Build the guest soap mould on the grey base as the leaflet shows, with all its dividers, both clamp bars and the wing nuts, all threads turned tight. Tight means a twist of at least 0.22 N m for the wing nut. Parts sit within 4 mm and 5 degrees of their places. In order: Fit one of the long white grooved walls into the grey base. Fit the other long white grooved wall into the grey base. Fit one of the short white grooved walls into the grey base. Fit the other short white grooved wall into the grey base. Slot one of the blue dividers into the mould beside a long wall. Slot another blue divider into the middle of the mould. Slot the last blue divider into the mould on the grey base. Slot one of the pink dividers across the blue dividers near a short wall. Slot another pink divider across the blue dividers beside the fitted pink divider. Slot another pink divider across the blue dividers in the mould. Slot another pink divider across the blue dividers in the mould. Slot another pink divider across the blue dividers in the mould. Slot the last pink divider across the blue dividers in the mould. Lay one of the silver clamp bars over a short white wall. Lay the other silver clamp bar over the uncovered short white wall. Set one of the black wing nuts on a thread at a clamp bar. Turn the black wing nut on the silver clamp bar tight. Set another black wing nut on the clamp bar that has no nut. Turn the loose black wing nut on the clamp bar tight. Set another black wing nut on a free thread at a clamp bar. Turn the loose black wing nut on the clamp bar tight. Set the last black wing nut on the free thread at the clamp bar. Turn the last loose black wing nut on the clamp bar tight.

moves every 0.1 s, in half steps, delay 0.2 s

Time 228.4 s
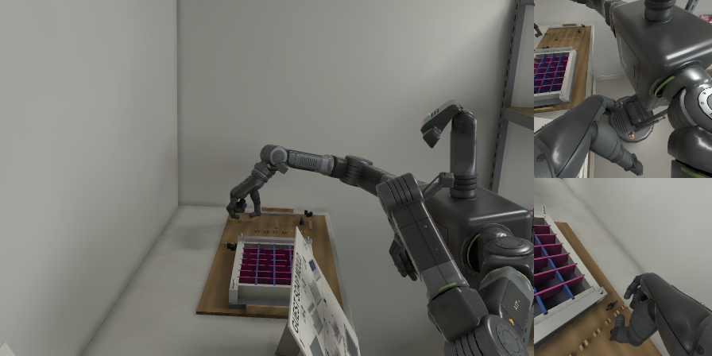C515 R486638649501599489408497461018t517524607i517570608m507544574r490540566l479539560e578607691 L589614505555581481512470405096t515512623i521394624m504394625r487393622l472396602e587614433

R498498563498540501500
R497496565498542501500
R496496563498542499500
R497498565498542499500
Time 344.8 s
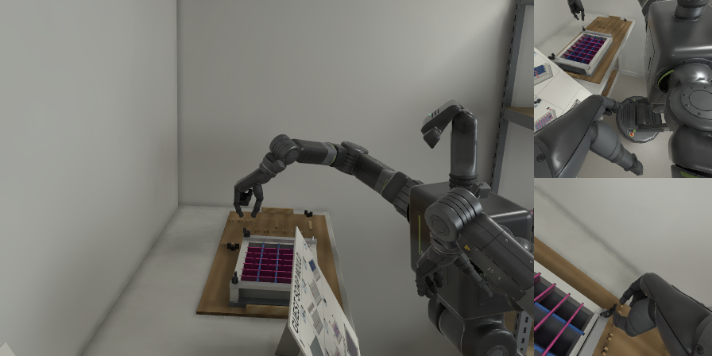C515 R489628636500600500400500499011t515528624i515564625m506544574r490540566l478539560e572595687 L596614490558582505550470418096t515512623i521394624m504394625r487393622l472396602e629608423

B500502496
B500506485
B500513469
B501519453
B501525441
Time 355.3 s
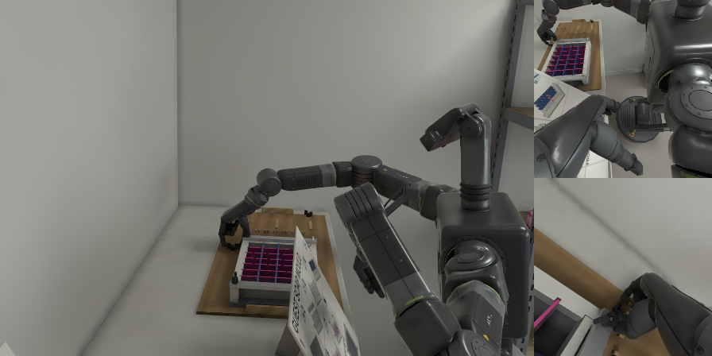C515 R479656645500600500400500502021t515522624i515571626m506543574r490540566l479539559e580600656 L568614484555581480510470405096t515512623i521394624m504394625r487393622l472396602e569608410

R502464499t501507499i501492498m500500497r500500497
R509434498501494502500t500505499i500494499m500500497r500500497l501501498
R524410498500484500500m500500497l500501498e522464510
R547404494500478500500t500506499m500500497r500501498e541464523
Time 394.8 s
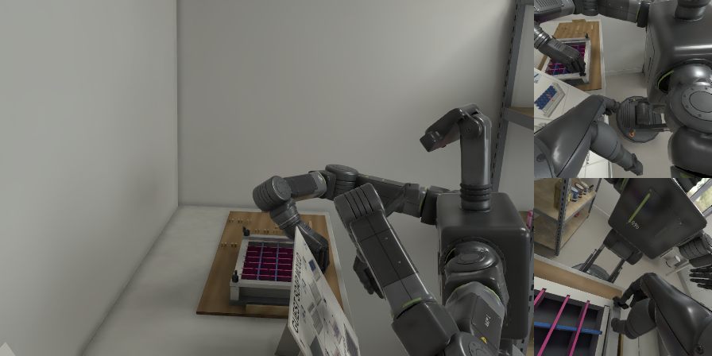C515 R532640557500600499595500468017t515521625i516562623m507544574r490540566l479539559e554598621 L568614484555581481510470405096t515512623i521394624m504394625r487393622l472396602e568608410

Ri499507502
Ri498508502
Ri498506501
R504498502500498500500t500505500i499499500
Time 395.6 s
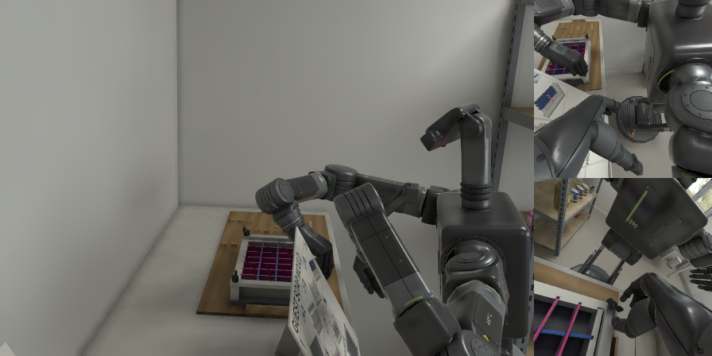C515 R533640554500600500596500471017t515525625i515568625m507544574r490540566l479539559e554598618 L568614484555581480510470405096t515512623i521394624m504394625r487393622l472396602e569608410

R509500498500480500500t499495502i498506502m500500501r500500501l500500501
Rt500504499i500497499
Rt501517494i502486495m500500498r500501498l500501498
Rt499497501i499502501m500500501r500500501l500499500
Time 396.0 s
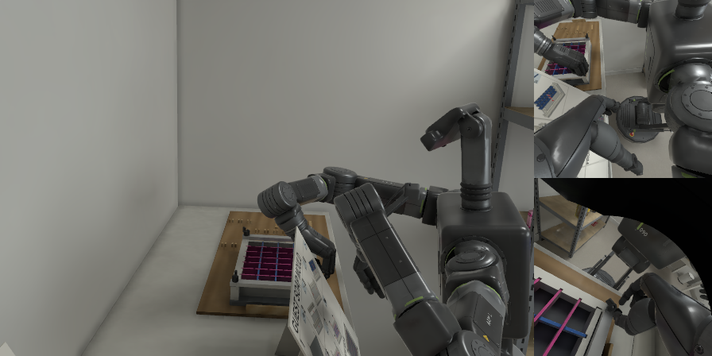C515 R535640553500600500599500488006t516532624i516561624m506544573r490540565l479539559e552599614 L568614484555581481510470405096t515512623i521394624m504394625r487393622l472396602e569608410

Rr500500501l500499501
Rt500491502i498511503
Rt500497501
Ri500501500
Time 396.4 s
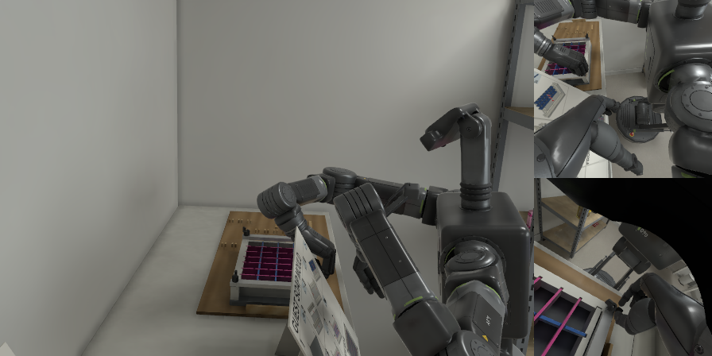C515 R535640553501600500599499489006t515531624i515561625m506544574r490540566l479539559e552599614 L568614484555581480510470405096t515512623i521394624m504394625r487393622l472396602e569608410

R501498502498502501500
R503498500498526501500t500501499e504492517
R504498502500554500500
R503498503500572500500
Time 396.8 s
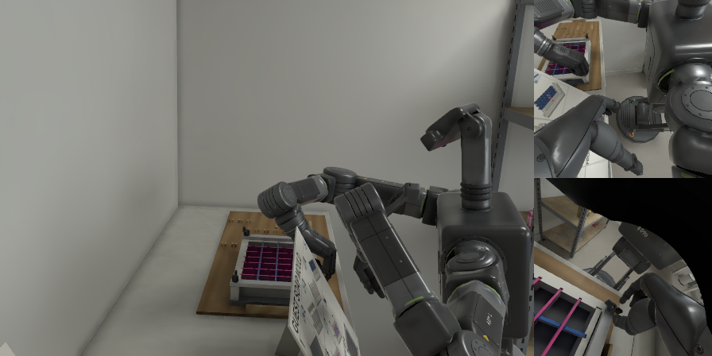C515 R535640553500600500599500488012t515528625i515565625m506544575r490540566l478539560e552599614 L568614484555581481510470405096t515512623i521394624m504394625r487393622l472396602e569608410

R503498503500576500500e522498563
R501498502500576500500
R501496502500578500500
R503496500498576501500e534490565
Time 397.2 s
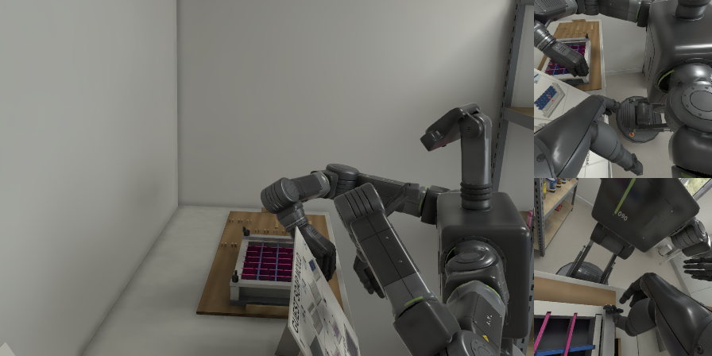C515 R535640553500600500586500449011t515529624i515565625m506544575r490540566l478539560e556598624 L568614484555581481510470405096t515512623i521394624m504394625r487393622l472396602e569608410

R504498502498576501500
R504500502498576501500e538474554
R504498502497578500500t502501500
R504498502497576500500
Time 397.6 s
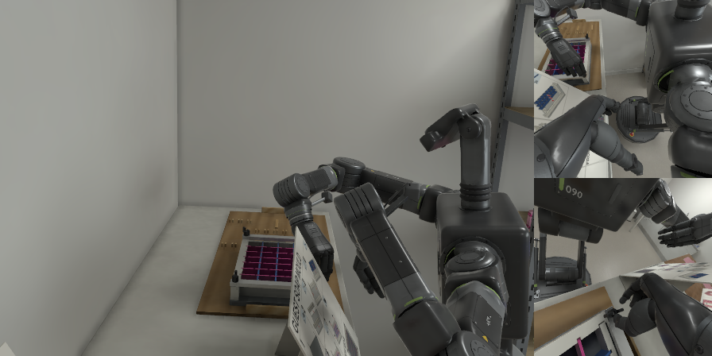C515 R535640553500600501549501413011t513528624i515565625m506544575r490540566l478539560e562596636 L568614484555581481510470405096t515512623i521394624m504394625r487393622l472396602e569608410

R505500503499576498500t504501501e537454532
R505500503500576500500t507501501
R507500502500578500500t508501501
R508500501500576500500t509501500e533414490
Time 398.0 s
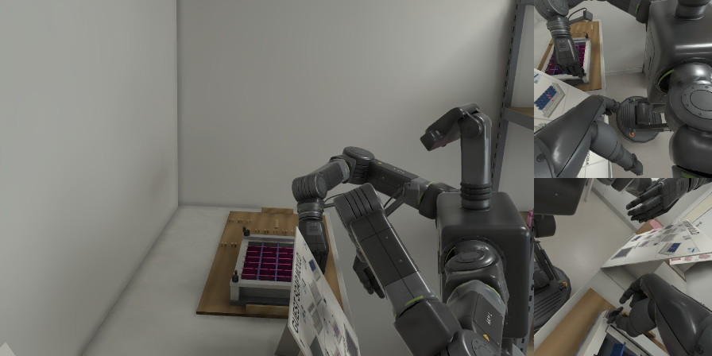C515 R534640553500600500499500400011t510528624i515565625m506544575r490540566l478539560e570589644 L568614484555581480510470405096t515512623i521394624m504394625r487393622l472396602e569608410

R510500499500576500500t510501500
R510502499500576500500t511501500
R510500499500574500500t512500500
R510500499500574500500t513499501
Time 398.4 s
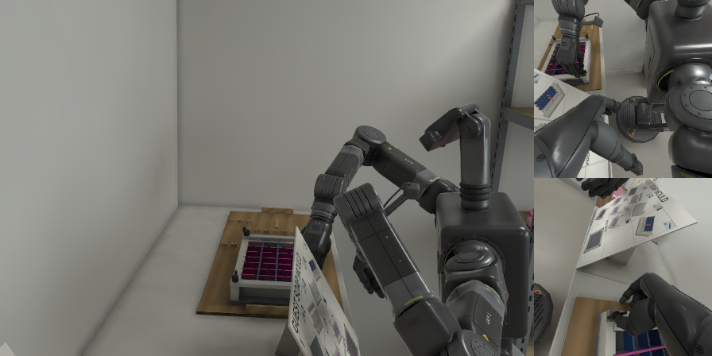C515 R534640553500600500449500414010t510530624i515565625m506544575r490540566l478539560e577573644 L568614484555581480510470405096t515512623i521394624m504394625r487393622l472396602e569608410

R510500497500576500500t514498501
R502498499501578502500t507501500
R497500500503578500500t502502499e486462428
R497500503503578500500t494501500
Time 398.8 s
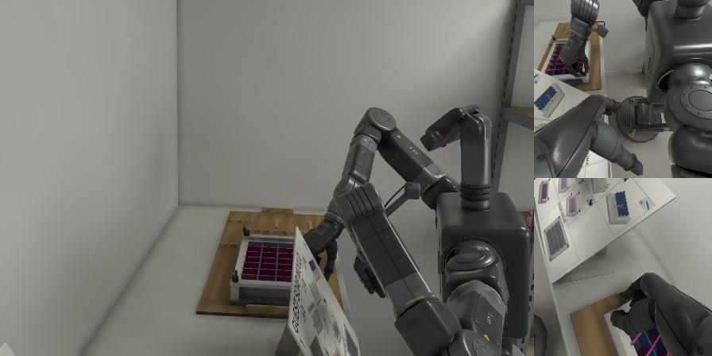C515 R536640553501600499414500449012t521527625i515565625m506544575r490540566l478539560e579561635 L568614484555582480510470405096t515512623i521394624m504394625r487393622l472396602e569608410

R500498503501576502500t492500500
R501496502501554502500t493500500
R501498502500526500500t496500500
R501498504500506500500t497500500
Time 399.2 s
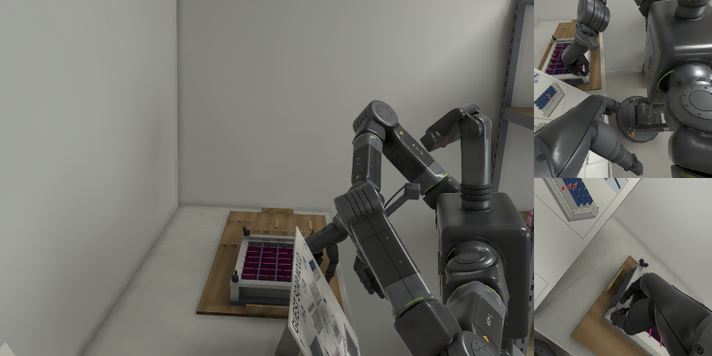C515 R535640553500600500400500500011t519529625i515565625m506544575r490540566l478539560e576554621 L568614484555581481510470405096t515512623i521394624m504394625r487393622l472396602e569608410

hold
hold
R501500504500488500500e505498509
R501500507500476500500t498501499
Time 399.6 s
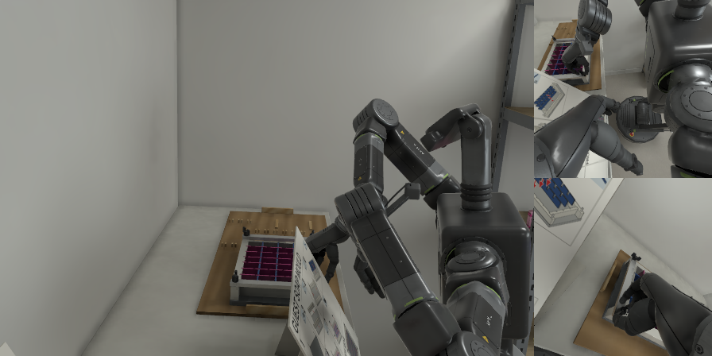C515 R535640553500600500401500511011t515528625i515565625m506544575r490540566l478539560e575553618 L568614484555581480510470405096t515512623i521394624m504394625r487393622l472396602e569608410

R502498512500470500500t498502499
R502500514500470500500
R499500514500470500500
R498500513500466500500t497503499
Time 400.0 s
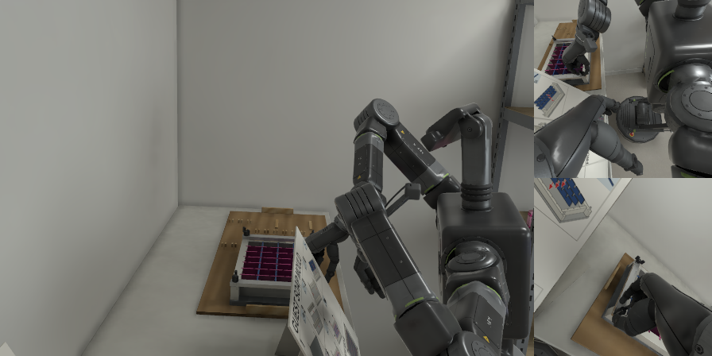C515 R535640553500600500400500499012t516527624i515565625m506544575r490540566l478539560e577554622 L568614484555582481510470405096t515512623i521394624m504394625r487393622l472396602e569608410

R498498510500456500500t497504499
R498496507500450500500i500499500e513520547
R497490505498464501500t499510498i501493498m500500498r500500498l500501498
R498480504498482501500t500516496i502487496m500500497r500500497l501500497
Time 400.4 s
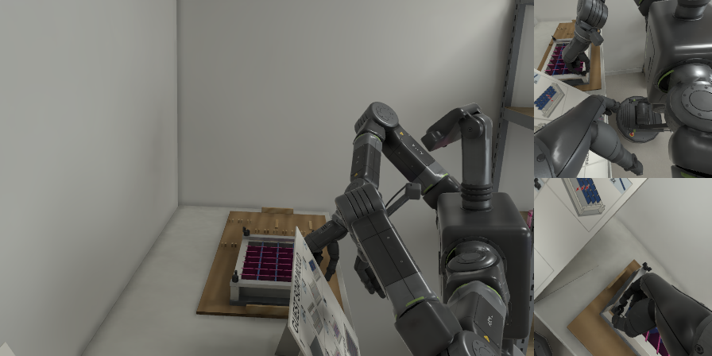C515 R536640555500600500403500475014t516526625i515565625m506544575r490540566l478539560e578557631 L568614484554582481510470405096t515512623i521394624m504394625r487393622l472396602e569608410

R498470504t500518495i502486495m500500497r500500497l501501497
R497466503500494500500t499516495i501491497m500500497r500500497l501501497
R498478501500470500500t499495502i498512504m500500502r500500502l500500502
R498490501500442500500t499489503m500500502r500500502e504530539
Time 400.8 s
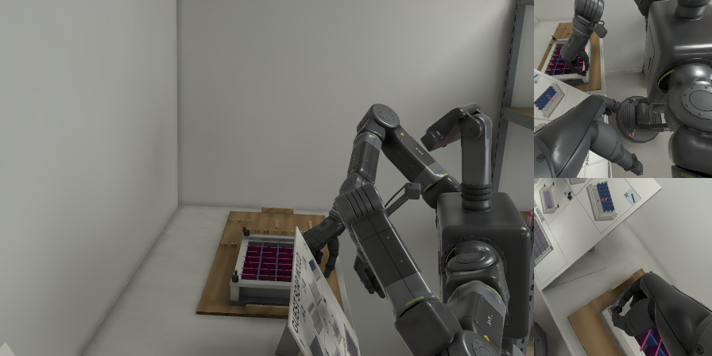C515 R536636555500600500409500460000t516538622i517552621m506544572r490540563l479539557e582558636 L568614484555582481510470405096t515512623i521394624m504394625r487393622l472396602e569608410

R500498503500424500500e493558550
R500498503498420501500m500500501r500500501e476596555
R501500502498418501500r500500501e460630552
R500498503500414500500e450650534
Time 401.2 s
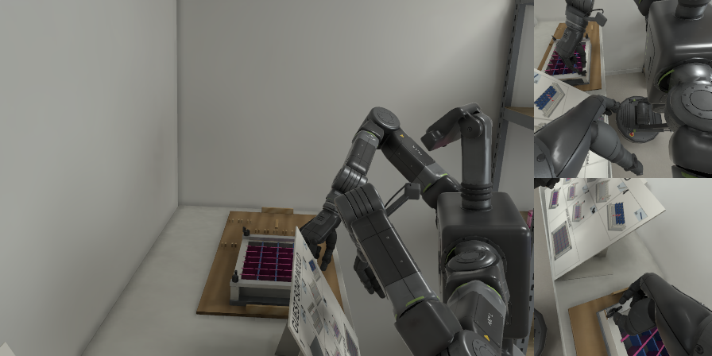C515 R535635555500600500426500433009t515530624i515564626m506544573r490540565l479539559e582563642 L568614484555582481510470405096t515512623i521394624m504394625r487393622l472396602e569608410

R500500503500404500500e444646505
R501500502500394500500
R501500502500386500500
R503498500500384500500
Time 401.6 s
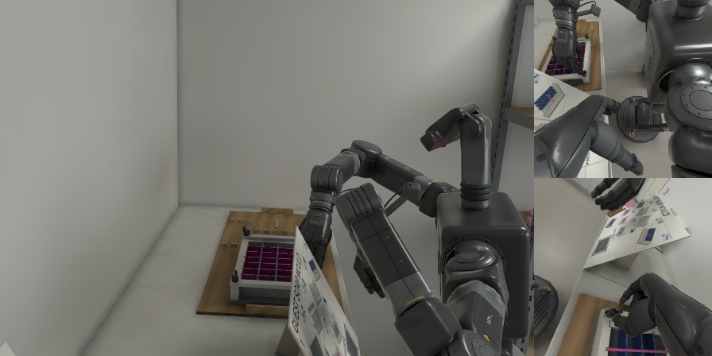C515 R535635555500600500484500401011t515529624i515565626m506544574r490540566l479539559e571595647 L568614484555582481510470405096t515512623i521394624m504394625r487393622l472396602e569608410

R503498500500384500500e443526417
R503498500501384502500
R501498502500382503500e453498404
R503500500501384502500e461474402
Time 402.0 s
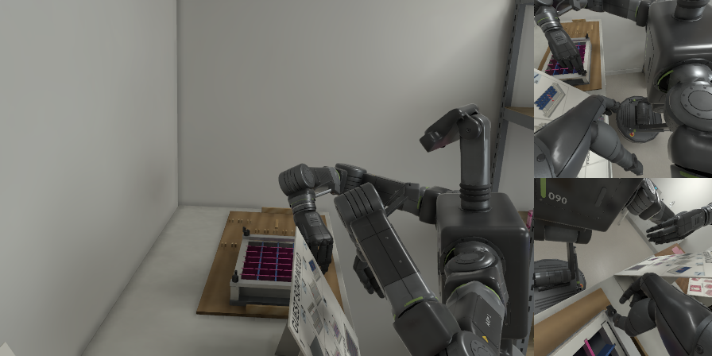C515 R535635555501600499550499413011t515529624i515565626m506544574r490540566l479539559e562602637 L568614484555582480510470405096t515512623i521394624m504394625r487393622l472396602e569608410

R503498500501384502500e473434403
R503498500503384503500e485418408
R501498502503384503500e496412412
R501502502503396503500e506420427
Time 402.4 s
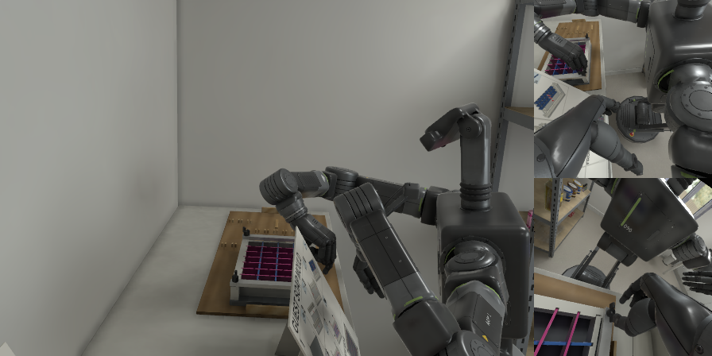C515 R535635555501600498597499474011t515529624i515565626m506544574r490540566l479539559e554598619 L568614484555581480510470405096t515512623i521394624m504394625r487393622l472396602e569608410

R501514504501436502500
R501526504
R501528504e497508497
R501520502501510502500
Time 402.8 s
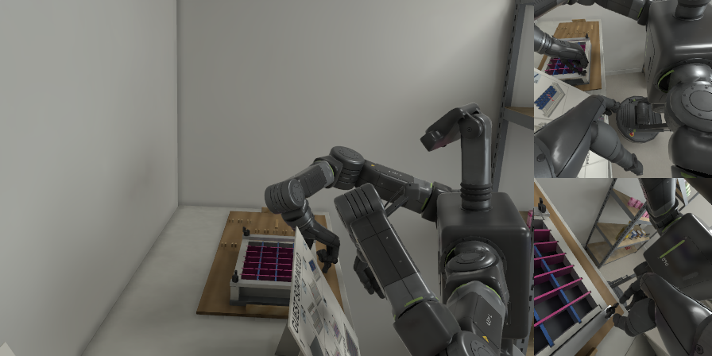C515 R535637555500600499592500540011t515529624i515565626m506544574r490540566l479539559e553585606 L568614484555582481510470405096t515512623i521394624m504394625r487393622l472396602e569608410

R498518501501536502500
R497518500500562503500
R496518501500576503500e506508545
R497518503500570503500i499503501e506504542
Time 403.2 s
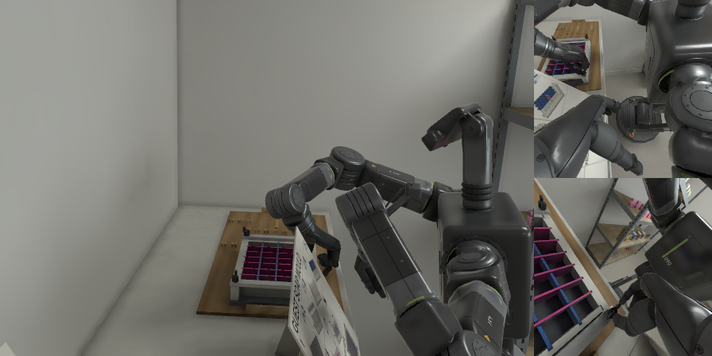C515 R536638555501600500594499533010t515529624i516562625m506544574r490540566l479539559e554584607 L568614484554582480510470405096t515512623i521394624m504394625r487393622l472396602e569608410

R497516503498544501500i499504501e505502527
R497516503498518501500i499505502
hold
Ri499506502
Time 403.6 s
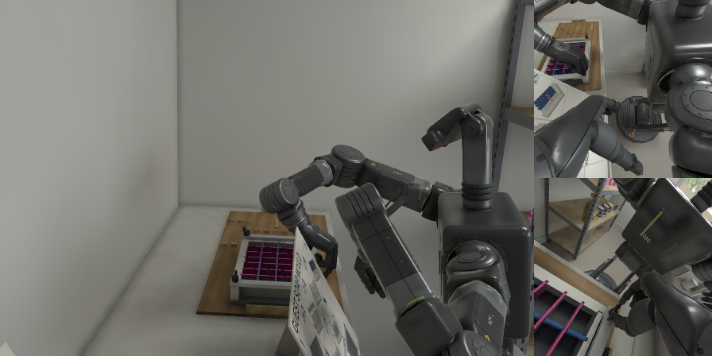C515 R536638555501600500600499491010t514528624i515562624m506544574r490540566l479539559e555585614 L568614484555582481510470405096t515512623i521394624m504394625r487393622l472396602e569608410

R497516503501502502500t501501501
Ri499507502e495522504
Rt502501501i499507502e491548511
Ri499508502e488562510
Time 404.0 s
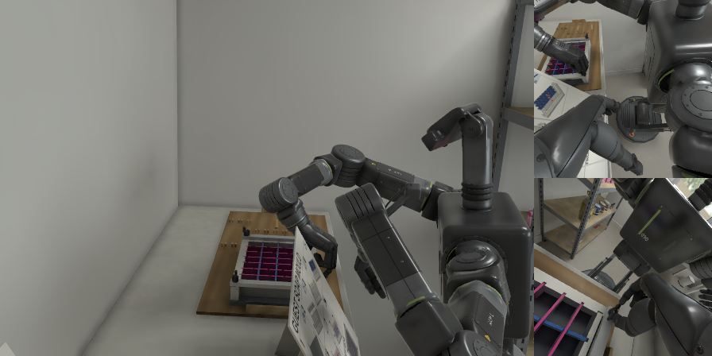C515 R536638555501600499599499490010t514529624i515563625m506544574r490540566l479539559e555584614 L568614484555582481510470405096t515512623i521394624m504394625r487393622l472396602e569608410

Rt502500500e488568508
Re490568503
R500518503500504503500i499508502e491570502
R500518503501528502500t502499499e501550520
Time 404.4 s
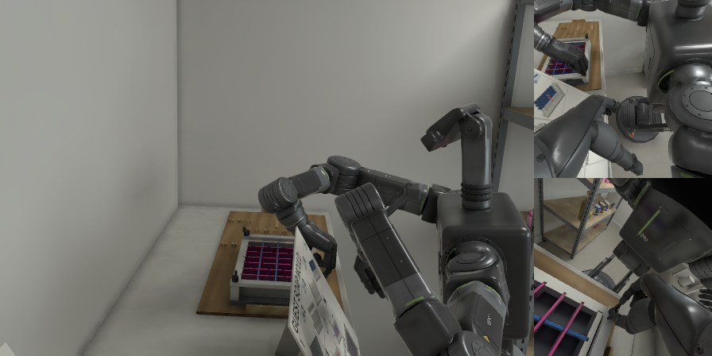C515 R535638555501600499599499490009t515530625i515563625m506544574r490540566l479539559e554593616 L568614484554582481510470405096t515512623i521394624m504394625r487393622l472396602e569608410

R500518503501556502500
R500518503501574502500i498509502
R500518506501580502500t501500500
R500518506501580502500i498510502e528506570
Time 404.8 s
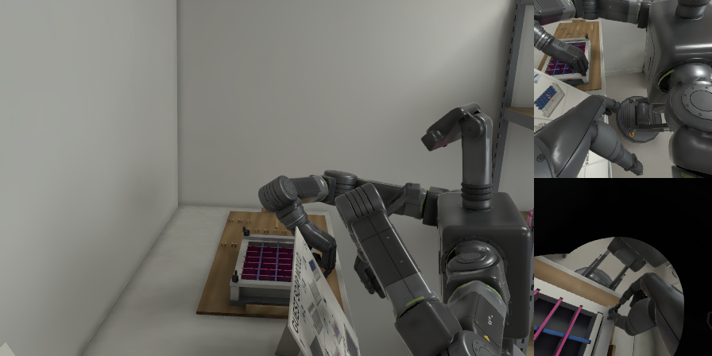C515 R535638555501600499596499474010t515529624i515563625m506544574r490540566l479539559e554602619 L568614484555582481510470405096t515512623i521394624m504394625r487393622l472396602e569608410

R501518504503580500500i498511502e531500568
R501518504503578500500e534498565
R501518504503578500500t503500500e536496561
R504516505500578500500t504500501i498511502e539494561
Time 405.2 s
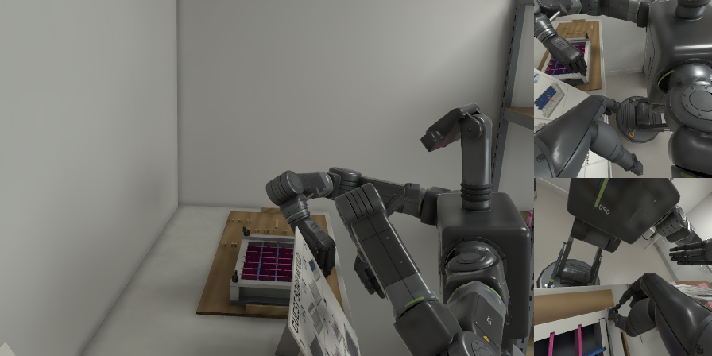C515 R535638555500600499570499429010t513529624i515563625m506544574r490540566l479539559e559602632 L568614484555581481510470405096t515512623i521394624m504394625r487393622l472396602e569608410

R505510503500580500500t505499501i500502500e541486557
R504502502498580501500i501494499e540476550
R504498502498578501500t505500500i501492498
R506498500497578500500
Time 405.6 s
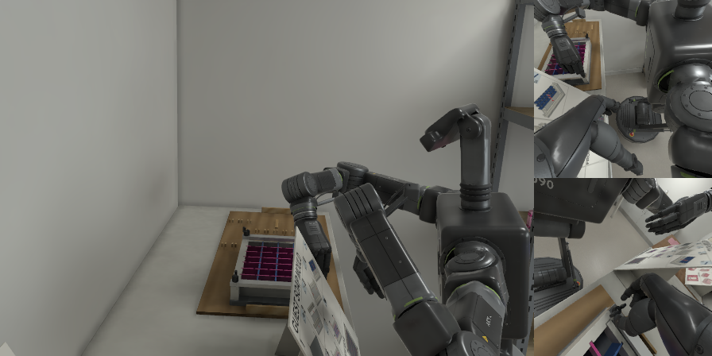C515 R535640555500600500525500403016t514528624i514574627m507544574r490540566l479539559e566600643 L568614484555581481510470405096t515512623i521394624m504394625r487393622l472396602e569608410

R506498500499578498500i500497499e531448521
R504496499497580500500
R504496499498578501500i500499500
R504496499498578501500
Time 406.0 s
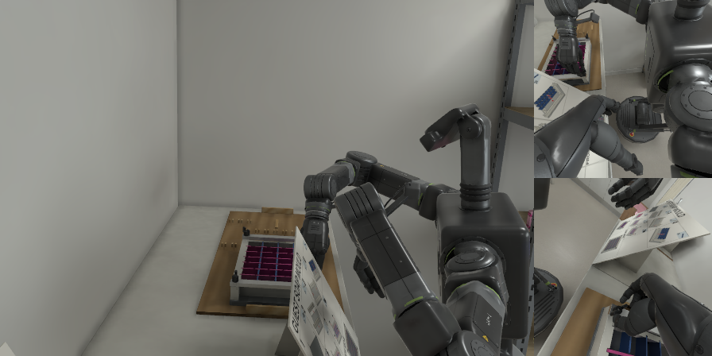C515 R535641556500600501473501404012t515528624i515566625m507544574r490540566l479539559e573593649 L568614484555581481510470405096t515512623i521394624m504394625r487393622l472396602e569608410

R504498499500578500500t503501500
R504496499498578501500
R504496499498580501500
R504496499498580501500t502501500e478460446
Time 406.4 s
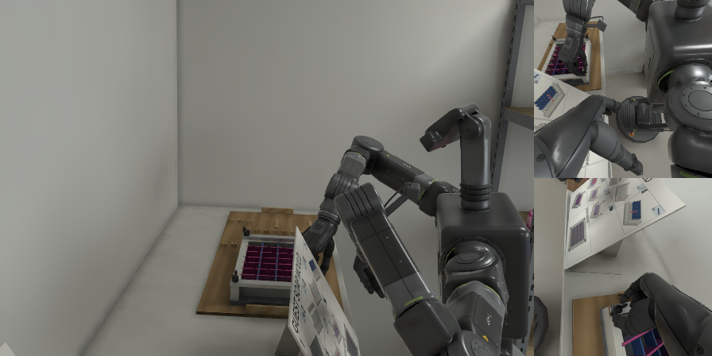C515 R535641556500600501429501430012t516528624i515565625m507544574r490540566l479539559e576582648 L568614484555581480510470405096t515512623i521394624m504394625r487393622l472396602e569608410

R502498499498578501500
R502496499498578501500e473460431
R502498499500576500500
R502496499500552500500
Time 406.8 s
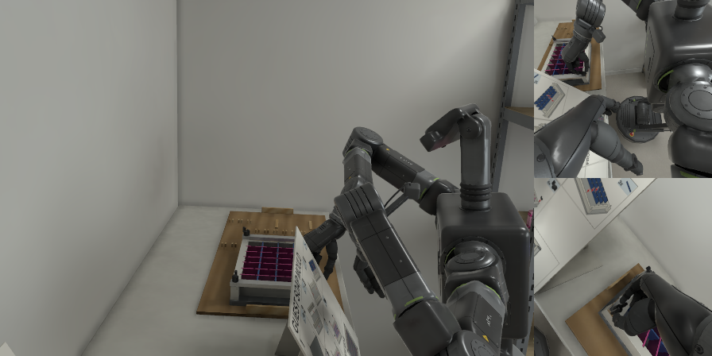C515 R535640556500600500403500475011t516529624i515565625m507544574r490540566l479539559e572575639 L568614484555581480510470405096t515512623i521394624m504394625r487393622l472396602e569608410

R503498500500524500500t501501500
hold
hold
hold
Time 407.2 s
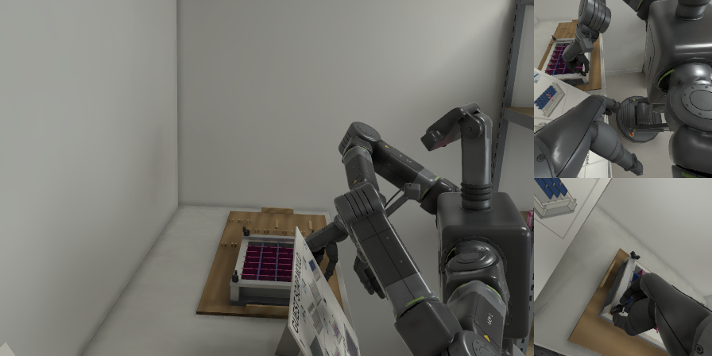C515 R535640555500600500401500510011t516529624i515565625m507544574r490540566l479539559e568571630 L568614484555581481510470405096t515512623i521394624m504394625r487393622l472396602e569608410

R502498499500466500500i500499500
R500498500500432500500e524524563
R500498503498422501500t500500501
R501496504498434501500t499500500
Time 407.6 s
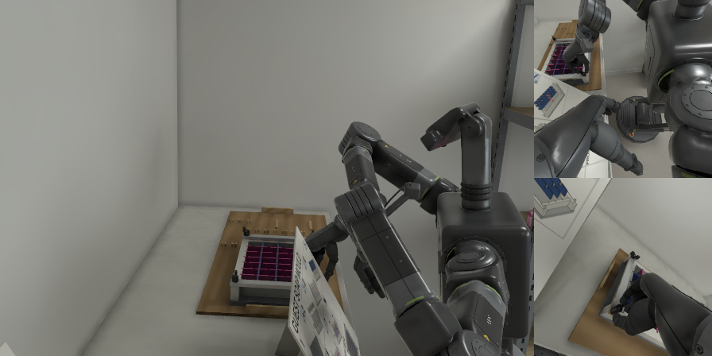C515 R535640555501600500400501504011t516529624i515565625m507544574r490540566l479539559e568571631 L568614484555582481510470405096t515512623i521394624m504394625r487393622l472396602e569608410

R504488502498460501500
R503480500
R502472499
R501472502500494500500
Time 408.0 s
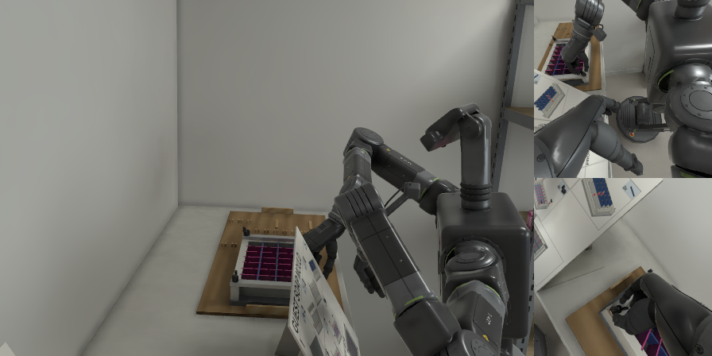C515 R535639556500600500408500460010t516529625i515565625m507544574r490540566l479539559e574576642 L568614484555582480510470405096t515512623i521394624m504394625r487393622l472396602e569608410

R500480503500466500500e514506520
R501490504500434500500e516528534
R501496504499414498500
R500498503499410498500
